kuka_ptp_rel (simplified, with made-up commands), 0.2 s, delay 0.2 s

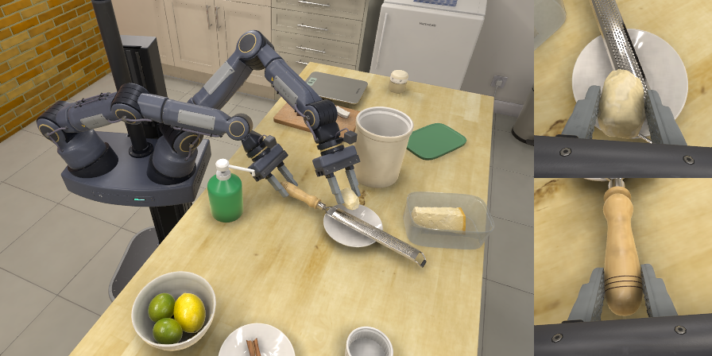R joints -77 86 14 32 137 -41 44, 227 559 32, 33 66 -68, 85 -52 -11, 34. L joints -48 -32 -89 88 139 -36 -9, 292 719 84, 55 40 -73, 59 -81 1, 43. Torso joints 522. Camera 1068 608 823, -74 -10 -67, -12 99 -1

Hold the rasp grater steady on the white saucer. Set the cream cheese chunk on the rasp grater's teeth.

R: PTP_REL {A1 0.01, A2 -0.04, A3 0.04, A4 -0.06, A5 0.02, A6 -0.09, A7 -0.07}
R: GRIP(32.0)
L: PTP_REL {A1 -6.18, A2 0.06, A3 -4.54, A4 -2.84, A5 -2.70, A6 -0.58, A7 4.70}
L: GRIP(40.8)
